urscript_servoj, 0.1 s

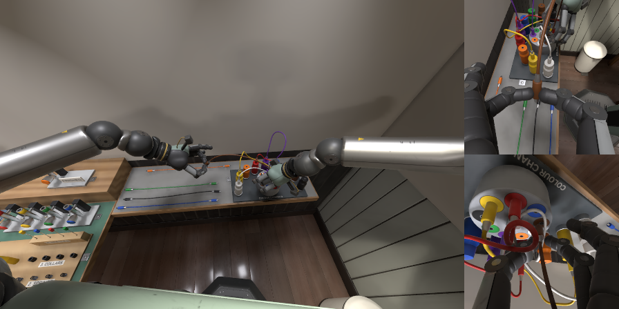R joints 100 45 -121 116 -34 -11 15, 541 -99 945, 32 41 -85, -76 65 3, 4, tips 0 -11 145, 23 41 147, 0 12 148, -23 41 147. L joints 72 70 -77 120 -42 14 154, 501 132 1056, 20 -76 -62, -97 -22 -6, 5, tips 0 6 129, 23 -79 145, 0 -17 130, -23 -89 140. Torso joints 785. Base. Camera 135 7 1513, 69 6 -72, 8 -100 0
servoj([1.7492, 0.7821, -2.1186, 2.0167, -0.5963, -0.1951, 0.2650]) # right
rq_move(246) # right
set_thumb([0.000, -0.011, 0.145]) # right
set_index([0.023, 0.041, 0.147]) # right
set_middle([0.000, 0.012, 0.148]) # right
set_ring([-0.023, 0.041, 0.147]) # right
servoj([1.2591, 1.2186, -1.3509, 2.1019, -0.7353, 0.2501, 2.6855]) # left
rq_move(245) # left
set_thumb([0.000, 0.006, 0.129]) # left
set_index([0.023, -0.079, 0.145]) # left
set_middle([0.000, -0.017, 0.130]) # left
set_ring([-0.023, -0.089, 0.140]) # left
set_torso([0.785])
set_base([0.000, 0.000, 0.0000])

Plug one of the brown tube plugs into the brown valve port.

rq_move(255) # right
set_thumb([0.000, -0.009, 0.145]) # right
set_index([0.023, 0.042, 0.147]) # right
set_middle([0.000, 0.007, 0.146]) # right
servoj([1.2592, 1.2192, -1.3506, 2.1027, -0.7352, 0.2502, 2.6856]) # left
rq_move(255) # left
set_thumb([0.000, -0.011, 0.116]) # left
set_index([0.023, -0.080, 0.145]) # left
set_middle([0.000, 0.010, 0.112]) # left
set_base([0.000, 0.000, -0.0004])
